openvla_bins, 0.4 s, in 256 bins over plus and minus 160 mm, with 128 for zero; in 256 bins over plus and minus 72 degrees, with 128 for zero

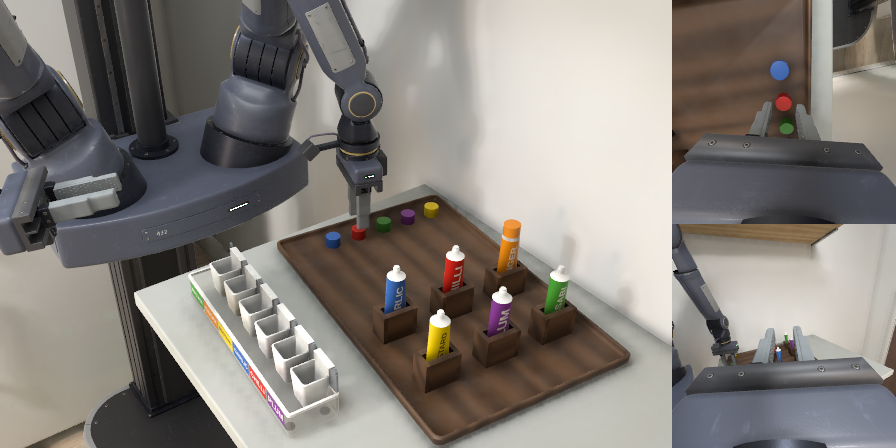R -263 -38 907, 97 -22 3, 15 54 -83, 26. L 39 -16 1349, 2 83 55, -28 -53 80, 34. Base. Camera 782, -2 -83 -55

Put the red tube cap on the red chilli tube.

128 128 128 128 128 128 59 127 136 133 128 128 128 79 128 128 128
